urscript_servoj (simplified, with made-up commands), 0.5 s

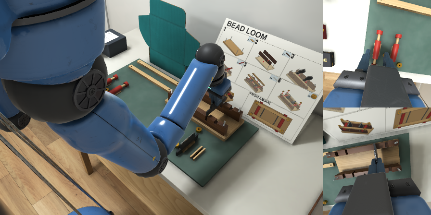R joints -10 18 98 -4 -97 9, 598 -137 111, 34 0 -94, -1 -100 0, 5. L joints 20 -7 123 7 -96 -19, 434 315 78, 36 -1 -93, -1 -100 0, 40. Torso joints 720. Base. Camera -16 -481 734, 51 51 -69, 70 -72 -1
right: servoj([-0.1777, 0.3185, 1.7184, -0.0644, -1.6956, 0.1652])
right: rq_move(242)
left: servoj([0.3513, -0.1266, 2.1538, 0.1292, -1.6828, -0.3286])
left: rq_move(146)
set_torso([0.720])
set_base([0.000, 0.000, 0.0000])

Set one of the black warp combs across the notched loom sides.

right: servoj([-0.1761, 0.3176, 1.7154, -0.0609, -1.6913, 0.1561])
right: rq_move(255)
left: servoj([0.3474, -0.1268, 2.1434, 0.1251, -1.6721, -0.3207])
set_base([0.000, 0.000, 0.0002])
